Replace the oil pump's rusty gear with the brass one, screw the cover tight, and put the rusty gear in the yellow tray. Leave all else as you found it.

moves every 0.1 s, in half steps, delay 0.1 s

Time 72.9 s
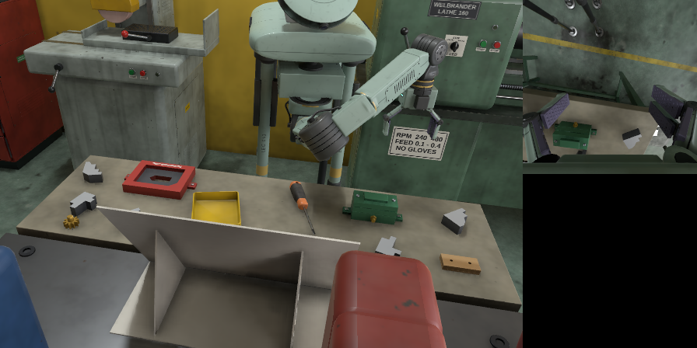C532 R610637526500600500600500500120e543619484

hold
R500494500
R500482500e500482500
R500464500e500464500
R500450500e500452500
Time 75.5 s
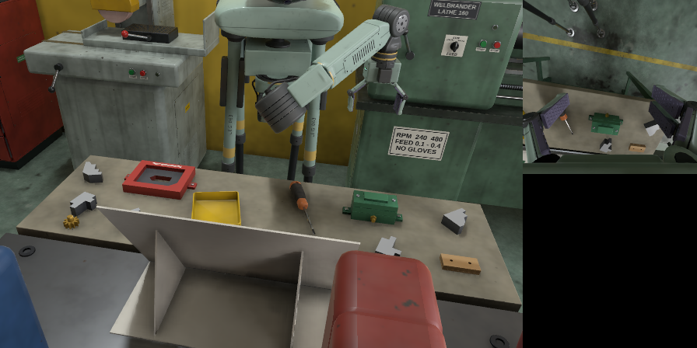C532 R581621529500600500600500500120e515603487

B497468500
B497474500
B498480500
B498488500
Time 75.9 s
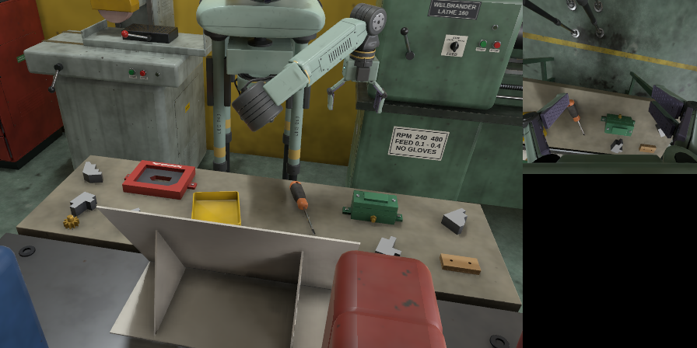C532 R568621530500600500600500500120e502603488

hold
hold
hold
hold
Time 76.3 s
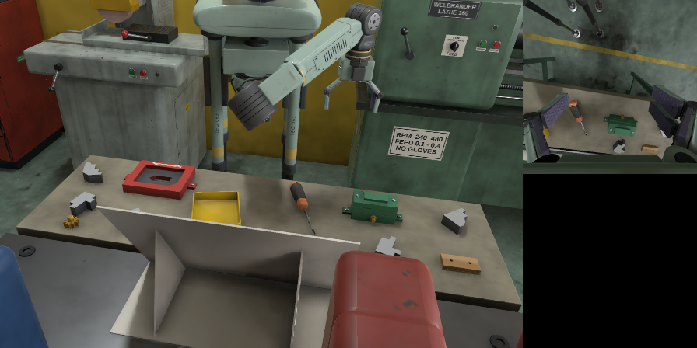C532 R567621530500600500600500500120e499603489

hold
hold
R499502498500504500460
R491506487500522500460e457474514
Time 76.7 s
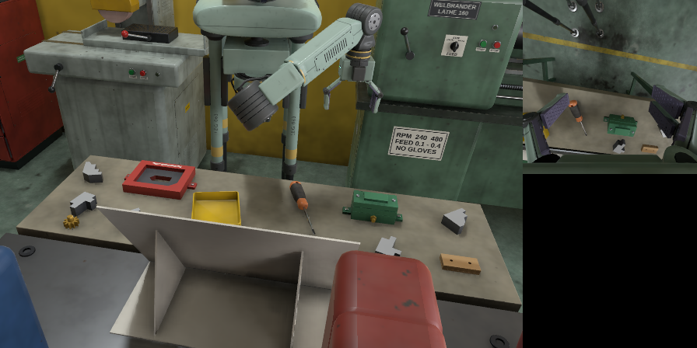C532 R567621530500600500600500500120e499603489

R479514476500548500460e426462522
R468520463500574500460e411468524
R460526454500592500460e410480526
R459528450500600500460e417494524
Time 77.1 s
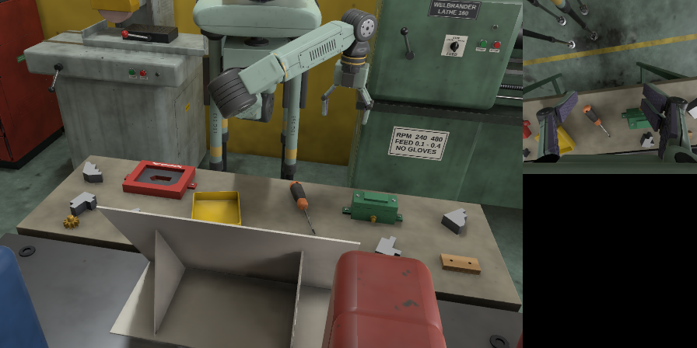C532 R562624524500600500592500460095e486597492

R459526450500602500467e423494527
R459526450500604500500
R457528450500604500500
R456530447500604500500e433492536
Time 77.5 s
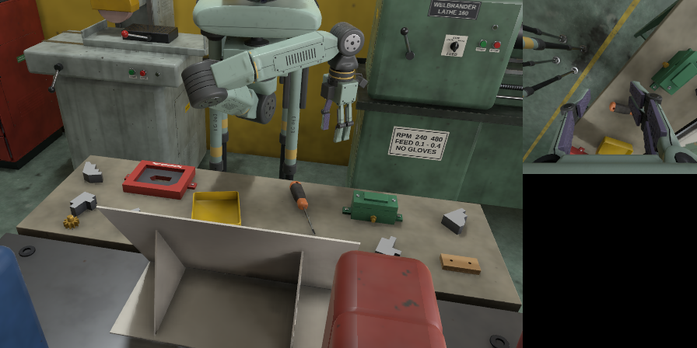C532 R554630515500600500548500412063e469594499

R455530445498604499500e446518517
R458528448498602499500e452516518
R458528448500604500500e457520516
R459528450500604500500e461508523
